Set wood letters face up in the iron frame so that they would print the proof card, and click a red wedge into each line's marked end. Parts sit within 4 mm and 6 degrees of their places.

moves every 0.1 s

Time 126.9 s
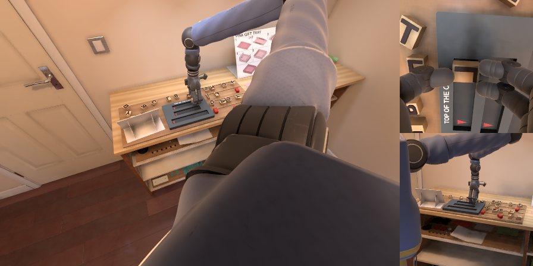C551 R490665449500600500537500407028t500473659i515524660m485524660e579528410 E441551

R501502499
R500503499i500497498
R501503499
R501503499
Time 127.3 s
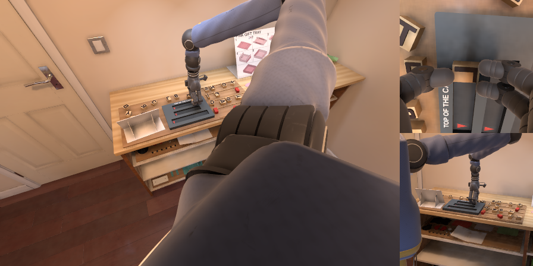C551 R491667449500600500537500407028t500473659i515524660m485524660e578528410 E441551

R502502499
hold
R501499498
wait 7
Rt500502499i500498500m500499500
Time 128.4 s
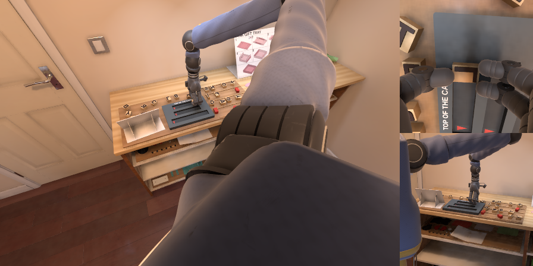C551 R491668449500600500537500407028t500473659i515524660m485524660e578528410 E441551

R501498498501500500500t500499500i500499500m500499500
R501497498t500498500i500502500m500502500
R501496499t500497500i500503500m500503500
R500491499500499500500t500496500i500506500m500506500
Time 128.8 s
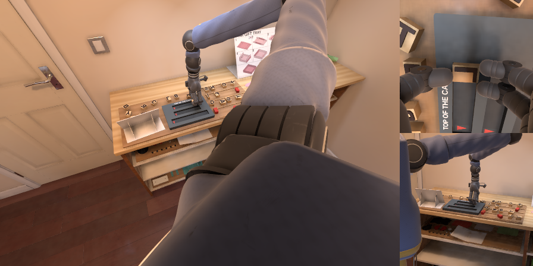C551 R491667449500600500537500407032t500471659i515526660m485526660e578529410 E441551

R498485497500498500500
R490478494500494500500
R480474491500489500500
R472481489500484499500e466467506
